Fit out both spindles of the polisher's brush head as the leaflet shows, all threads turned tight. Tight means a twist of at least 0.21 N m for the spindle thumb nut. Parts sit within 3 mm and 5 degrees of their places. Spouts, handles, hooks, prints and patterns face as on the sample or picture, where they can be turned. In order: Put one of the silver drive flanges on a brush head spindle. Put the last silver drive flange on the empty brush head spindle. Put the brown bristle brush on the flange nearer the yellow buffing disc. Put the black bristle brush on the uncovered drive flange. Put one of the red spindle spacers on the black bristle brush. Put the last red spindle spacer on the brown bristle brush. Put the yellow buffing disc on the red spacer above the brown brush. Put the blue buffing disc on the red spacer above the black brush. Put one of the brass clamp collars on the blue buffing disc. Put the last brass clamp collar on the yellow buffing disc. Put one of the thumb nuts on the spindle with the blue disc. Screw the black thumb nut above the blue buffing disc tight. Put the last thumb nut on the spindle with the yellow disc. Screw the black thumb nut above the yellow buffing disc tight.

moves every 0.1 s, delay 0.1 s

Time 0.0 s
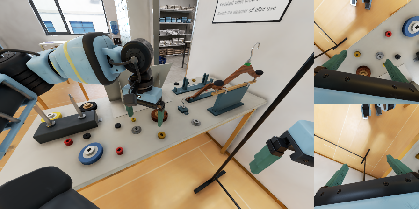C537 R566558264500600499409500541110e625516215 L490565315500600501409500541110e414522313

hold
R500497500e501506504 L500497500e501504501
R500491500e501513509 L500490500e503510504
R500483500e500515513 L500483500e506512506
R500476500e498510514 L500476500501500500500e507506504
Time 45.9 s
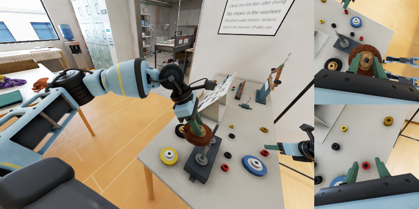C537 R644619318501582557600501496048e632556213 L542570307552582476459500409034e437535322

L522507490
L511511495
L503514499e502503500
L500516500
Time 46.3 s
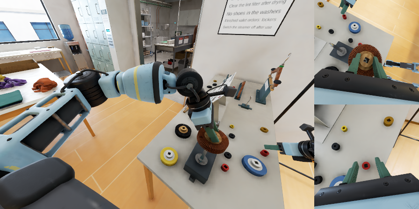C537 R644619318501582557600501496048e632556213 L553573302553582476459500409034e447536321

L499516500
L499520500
L500526500
L500534500
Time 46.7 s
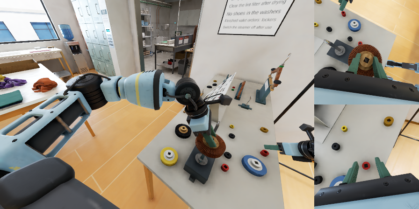C537 R644619319501582557600501496048e632556213 L553580302553582476459500409034e447539321

L500540500
L500539500
L500534500
L499524500
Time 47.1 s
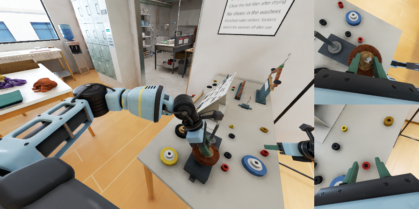C537 R644619318501582557600501496048e632556213 L553596302553582476459500409034e447548321

L499516500
L500507500
hold
L500501500
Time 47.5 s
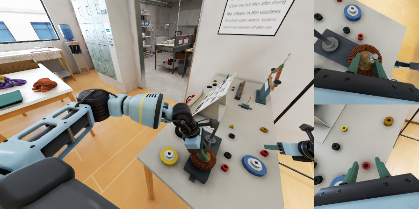C537 R644619319501582557600501496048e632556213 L553604302553581476459500409034e447552321

hold
L500501500500500500517
hold
hold
hold
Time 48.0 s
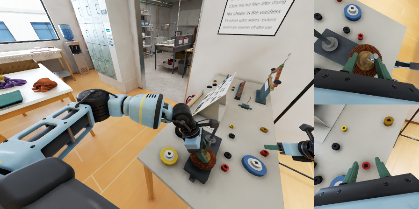C537 R644619318501582557600501496048e632556213 L553604302553581476459500409051e447552321

L499498500
L491489504
L483479511500498500500e482484503
L477476522500495500500
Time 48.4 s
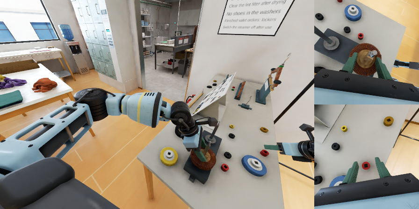C537 R644619318501582557600501496048e631556213 L550601304553581477459500409051e445551321

L475479532500491500503
L476484542500487500500
L480491548500484500500
L486502549500483501500
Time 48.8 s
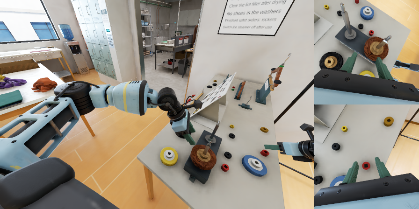C537 R644618318501582557600501496048e632556213 L540592319556581485474500403054e433545322

L493511547500482501500
L499519543500481500500
L504524541500481500500
L508529539500481500500e517508501
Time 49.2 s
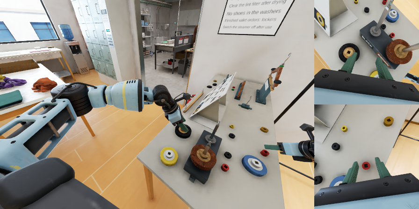C537 R644619318501582557600501496048e632556213 L538598338558582500501500400054e430547322

L511531536500482501500
L511528529501485501500
L509522521501489500500
L505513513501493500500
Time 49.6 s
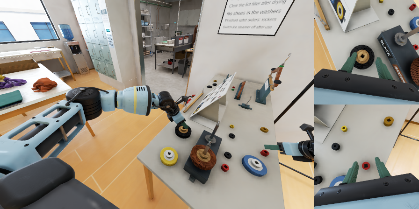C537 R644619318501582557600501496048e632556213 L542609351556582513523500403054e438551322

L502506506500496500500
hold
L501501500
hold
hold
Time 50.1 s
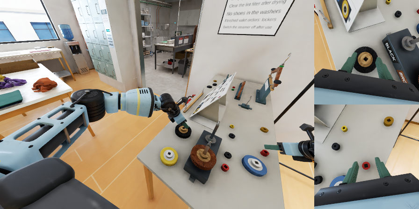C537 R644619318501582557600501496048e632556213 L543612355555582517530500404054e441553321

L502508500
L505516500
L505519500
L503516500501500500500
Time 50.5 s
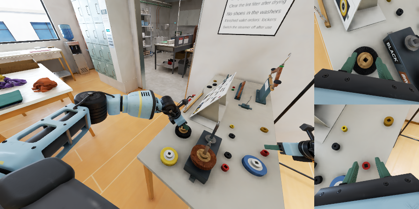C537 R644619318501582557600501496048e632556213 L545617355555582516529500404054e443555321

L501515500
L500513500
L500507500
hold
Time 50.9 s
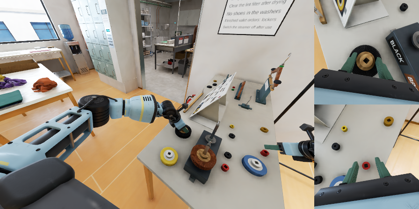C537 R644619318501582557600501496048e632556213 L545622355555582517529500404054e445558320

L500500500
L499500500500500500468
hold
L500500500
hold
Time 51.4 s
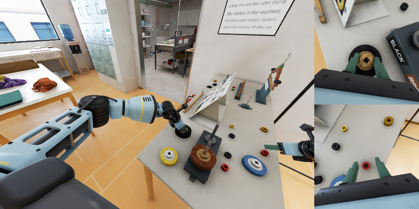C537 R644619318501582557600501496048e632556213 L545623355555582517529500404036e444558320

hold
hold
L501486499
L501470498
L503457494499503500500
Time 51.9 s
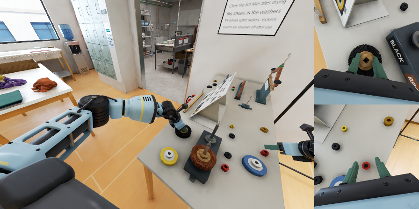C537 R644619318501582557600501496048e632556212 L545621354555582517529500404035e444557320

L505453487499507500500e497475503
L507452481500511500500
L508453477500514500500
L509455475499515500500
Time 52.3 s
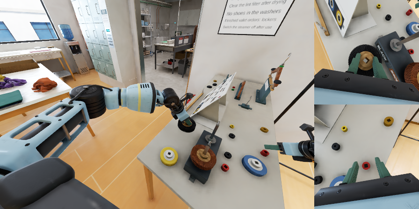C537 R644619318501582557600501496048e632556213 L547602350556582512521500402035e442548322

L509454475500515500500
L509455475500515500500
L508456475500515500500
L507464479499512500500
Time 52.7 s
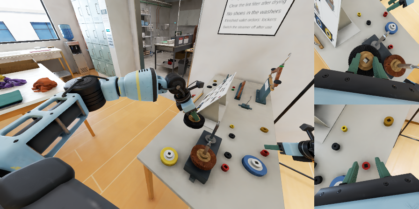C537 R644619318501582557600501496048e632556213 L550582339557582499498500400035e444540322

L505473485499509500500
L503485492500505500500
L501492496500502500500
hold
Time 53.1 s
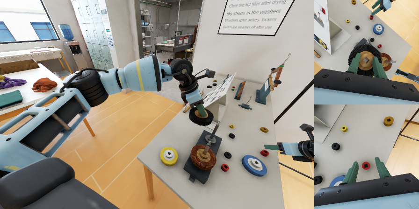C537 R644619318501582557600501496048e632556213 L552571332556582491485499401035e447536321

hold
hold
L515500498500500499500
L530500496e529497496
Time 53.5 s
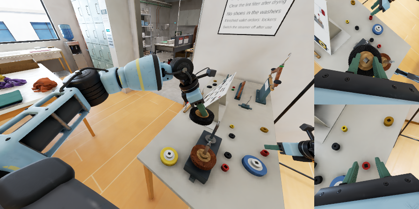C537 R644619318501582557600501496048e632556213 L553569331556582490484499401035e447535321

L539500494501500500500e538496493
L540499494e538495490
L533502494501500499500e532500491
L523507496e520503493
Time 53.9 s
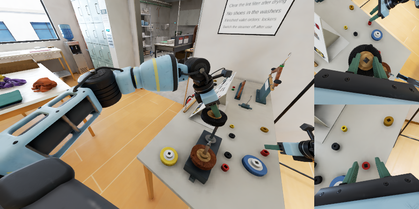C537 R644619318501582557600501496048e631556212 L567569329556582491484500401035e461534318

L511513499e510507497
L503514500
L500515500
L499516500
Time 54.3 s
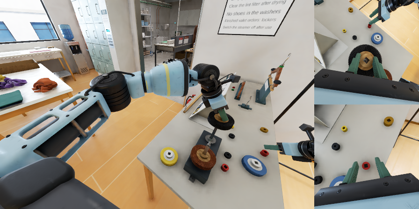C537 R644619319501582557600501496048e631556213 L574574328557582491484501401035e467537316

L500520500
L500526500
L500535500
L500540500
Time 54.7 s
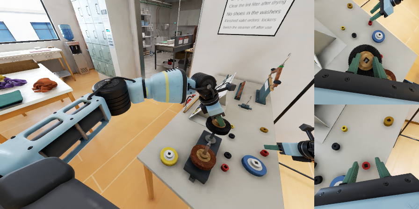C537 R644619319501582557600501496048e632556213 L574582328557582491484501401035e467542317

L500539500
L499533500
L499524500
L500515500
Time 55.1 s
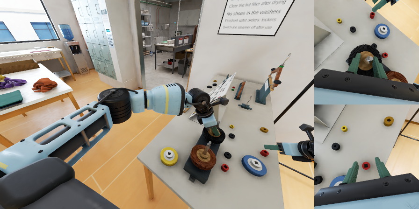C537 R644619319501582557600501496048e632556213 L574599328557582491484501401035e467550317

L500507500
hold
hold
R497510501500500499500
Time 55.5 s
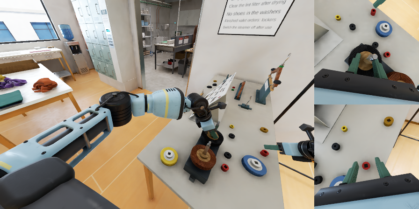C537 R644619319501582557600501496048e632556213 L574603328557581491484501401035e467552316

R494519501
R494522501
R497519500
R499517500
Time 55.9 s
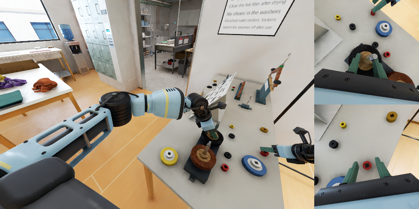C537 R642624319502582557600500497048e631559214 L574603328557581491484501401035e467552316

R499515500
R499508501
R500503500
hold
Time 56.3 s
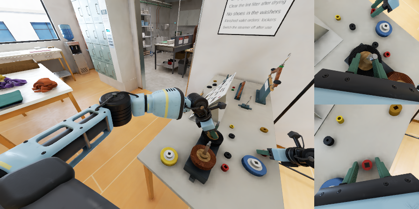C537 R642631319502582557600500496048e630562215 L574603328557581491484501401035e467552316

R501500500500500500467
hold
R500500500
hold
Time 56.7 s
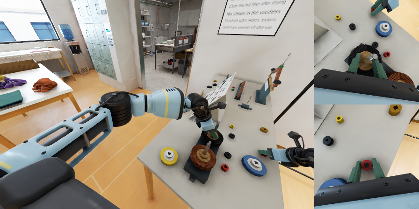C537 R642631319502582557600500496027e630562215 L574603328557581491484501401035e467553316

hold
hold
R499484500 L500501500500500500517
R495467500500498500500 L499499500
R484457501500494500500 L492490501
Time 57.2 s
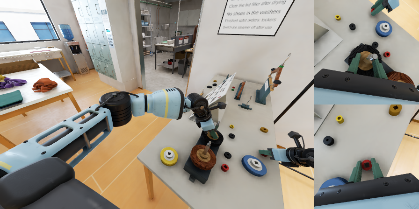C537 R642629319502582557600500496027e630561214 L574603328557581491484501401041e467553316

R471458502500488500500 L482480503
R460461504500484500500 L470477505
R454467504500482500500e501486504 L462481504500500501500
R453470504500481500500 L455489503
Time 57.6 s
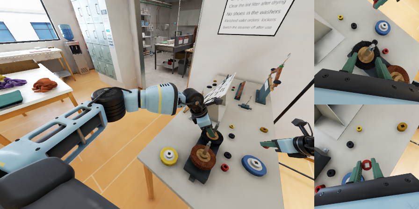C537 R631611320493582557599500512027e632554212 L566597329557581491484501401052e459549319

R454469503500481500500 L451497499500500501503e451493506
R453469503499481500500 L451506493499499501500e452497503
R453469504500481500500 L454514487e454502500
R453470504500481500500 L457522482500499501500
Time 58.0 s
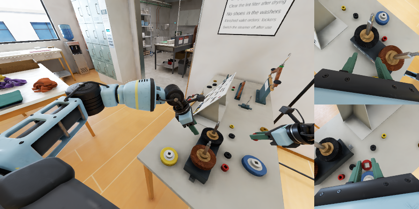C537 R611598321478582553592499539027e631549216 L546595329556582492485501401052e439546322

R454469503500481500500 L460524479500499500500
R454468503500481500500 L463525476499498500500
R456471502499481500500 L465527476499498500500
R463475502500484500500 L472523480
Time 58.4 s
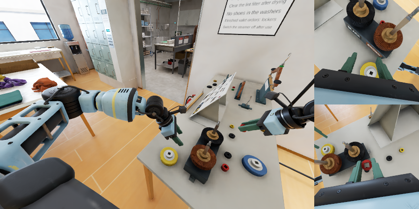C537 R591584323464582545577499563027e628545223 L528605320556582493487501401055e421549320

R473482501500489500500 L480517485500499500500
R484489501500493501500e495492508 L489510491
R492495501e497494505 L495505496
R498499500500499500500e499499502
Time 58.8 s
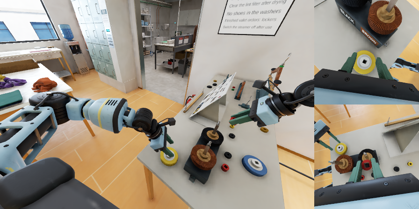C537 R578576323456582537564499576027e625541230 L519612314557582494489501401055e412553317

hold
R500500500 L500500500
hold
R498500502
R489502509
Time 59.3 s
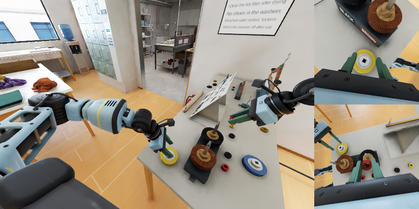C537 R578575323456582537564499577027e625541230 L519612313557582494489500401055e412553317

R481504515
R481508515499499500500
R487512511
R494515505
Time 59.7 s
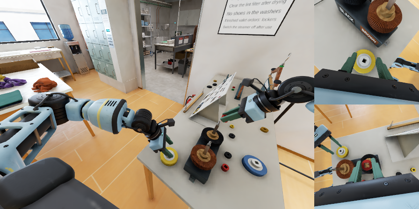C537 R571577328456582536563500577027e621541236 L519613313557582494489500401055e412553317

R498515501
R500515500501500501500
R500516500
R500521500500500500500
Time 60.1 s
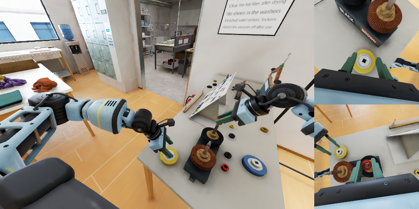C537 R570583330455582536563500578027e620545237 L519612313557582494489500401055e412553317

R500525500
R500530500
R501529500
R501523500
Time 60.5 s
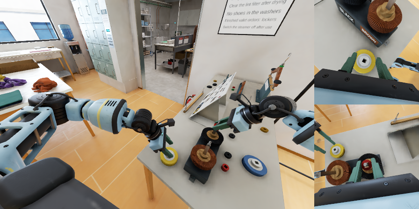C537 R570594330455582536563500578027e620550237 L519612313557582494489500401055e412553317

R500515500
R500508500
hold
hold
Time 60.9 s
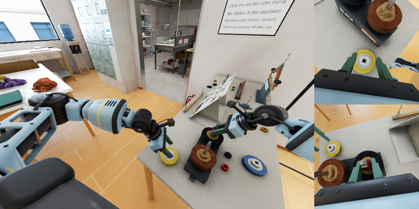C537 R570601330455582536563500578027e619553237 L519612313557582494489500401055e412553317

hold
hold
R500501500500500500517
hold
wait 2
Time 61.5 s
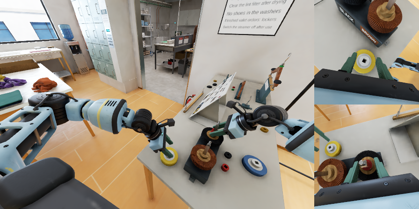C537 R570601329455582536563500578044e619554237 L519613313557582494489500401055e412553317

R504494497
R510485492e507489492
R517481484
R524485475499499499503
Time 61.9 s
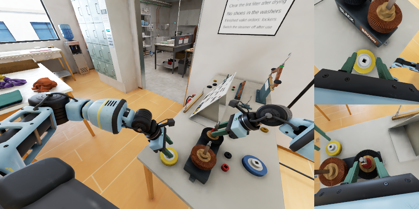C537 R572599328455582536563500578044e621552235 L519613313557582494489500401055e412553317

R528497468499497499500 L500501499
R529506465499496499500
R525517463499495499500
R518525464499494499500
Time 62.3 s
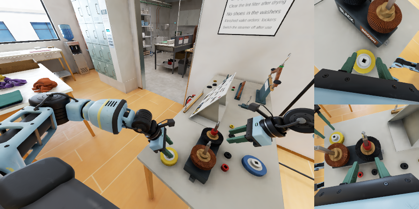C537 R583597315455583534560500580047e628551222 L519613313557582494489500401055e412553317

R505532469499494500500
R490538478500494501500
R482536488500495501500
R481528495500496501500e498509502
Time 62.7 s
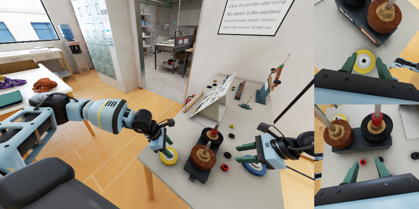C537 R585610302453583530553500585047e632556212 L519613314557582494489500401055e412553317

R486517499501498501500
R492509500
R497504499
hold
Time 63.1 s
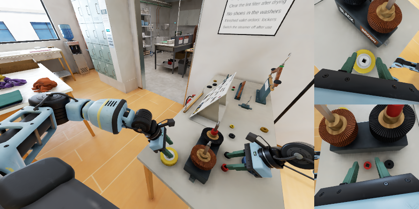C537 R579618301451582529550500586047e631559213 L519613313557582494489500401055e412553317

R500500500
hold
hold
R500510500500499500500
R500520499
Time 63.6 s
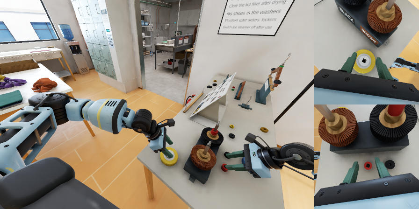C537 R579618301451582529550500586047e631559213 L519613313557582494489500401055e412553317

R500523499
R500519500
R499516500
R500514499
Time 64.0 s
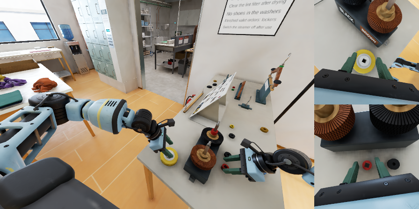C537 R579627300450582528550500587047e630563214 L519613313557582494489500401055e412553317

R500509500
hold
R500500500
R501499500500500500468
